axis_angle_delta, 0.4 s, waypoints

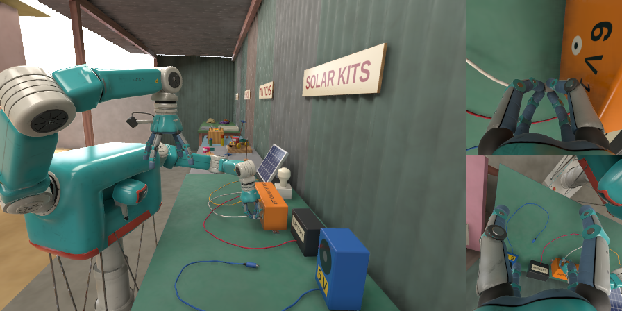R 330 -82 382, 0 0 -100, 0 100 0, 126, tips 0 -73 123, 72 0 123, 0 72 123, -72 0 123. L 501 301 57, 17 7 -98, 40 91 13, 9, tips 0 14 123, 10 0 120, 0 -9 120, -16 0 123. Base. Camera 705 -660 545, -29 93 -22, 95 30 2

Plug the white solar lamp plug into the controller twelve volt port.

right position: 0.3 0.1 -0.1; rotation: -0.40 0.92 -0.02 0.1
left position: 1.3 0.6 0.1; rotation: 0.24 -0.94 0.24 1.6; gripper: 0.1; thumb: 0.0 -2.5 -1.7; index: -2.2 0.0 -1.7; middle: 0.0 2.7 -2.1; ring: 3.2 0.0 -2.4
base: 0.0 0.0 0.0
